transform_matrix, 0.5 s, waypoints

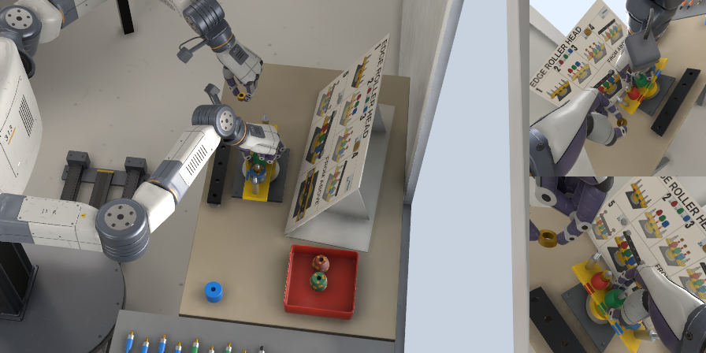R 626 119 77, 0 0 -100, 92 39 0, 32, tips 15 22 124, 24 69 125, 6 69 126, -10 43 56, -22 42 51. L 565 244 137, 0 0 -100, -90 43 0, 6, tips 15 -32 124, 16 -60 125, 6 -45 62, -10 -43 56, -22 -42 51. Base. Camera 798 -1005 1768, -8 53 -84, 99 13 -1
right matrix: -0.394 0.919 -0.002 0.626 0.919 0.394 -0.002 0.119 -0.001 -0.003 -1.000 0.077; gripper: 0.032; thumb: 0.015 0.022 0.124; index: 0.024 0.069 0.125; middle: 0.006 0.069 0.126; ring: -0.010 0.043 0.056; little: -0.022 0.042 0.051
left matrix: -0.435 -0.901 0.000 0.565 -0.901 0.435 -0.002 0.244 0.002 -0.001 -1.000 0.137; gripper: 0.006; thumb: 0.015 -0.032 0.124; index: 0.016 -0.060 0.125; middle: 0.006 -0.045 0.062; ring: -0.010 -0.043 0.056; little: -0.022 -0.042 0.051
base: 0.000 0.000 0.000

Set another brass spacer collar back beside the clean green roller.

right matrix: -0.393 0.919 -0.002 0.626 0.919 0.393 -0.002 0.119 -0.001 -0.002 -1.000 0.085; gripper: 0.042; thumb: 0.015 0.016 0.125; index: 0.024 0.075 0.126; middle: 0.006 0.075 0.126
left gripper: 0.000; thumb: 0.016 -0.041 0.122; index: 0.017 -0.051 0.123
